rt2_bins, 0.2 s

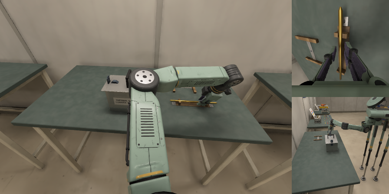R 846 -79 41, 36 21 -91, -88 -25 -40, 24. Base. Camera 235 31 516, 71 28 -65, 36 -93 0

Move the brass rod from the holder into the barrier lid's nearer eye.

0 129 129 124 128 128 128 205 128 128 128
